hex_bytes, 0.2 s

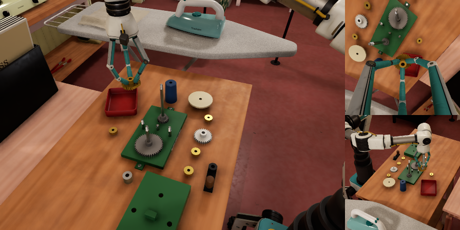R -132 440 604, 1 100 -1, -96 1 29, 16, tips 0 -14 199, 13 7 199, -12 7 199. Camera 598, -1 70 71, 100 1 0

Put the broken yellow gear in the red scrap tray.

73B971994800802838FEB8008008007FF7F47FF800800800
